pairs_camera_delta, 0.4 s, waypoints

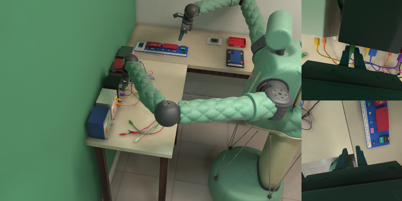R 198 -419 2165, -27 67 69, 19 -66 72, 23. L -164 -74 1948, -25 68 69, 19 -66 72, 14. Base. Camera 1366, 1 -73 -68

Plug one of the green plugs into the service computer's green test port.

R: position x=-1 y=+0 z=+1 rotation rx=+0.0 ry=+0.0 rz=+0.0 | L: position x=-4 y=+0 z=+1 rotation rx=+0.2 ry=-0.3 rz=+0.2 grip=-13 | base forward=+0 left=+0 turn_left=+0.0
